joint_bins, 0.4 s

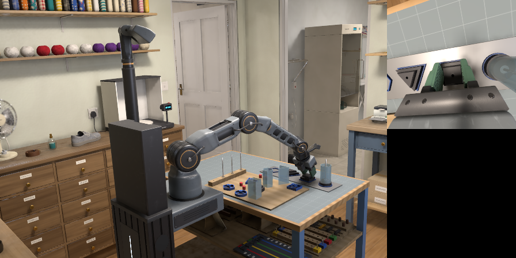R joints 16 64 59 15 28 155, 728 -171 45, 50 -2 -87, -5 -100 -1, 38. Torso joints 555. Base. Camera -852 -1131 695, 64 74 -22, 75 -66 -6

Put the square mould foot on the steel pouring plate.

128 129 127 127 128 129 145 128 128 128 128
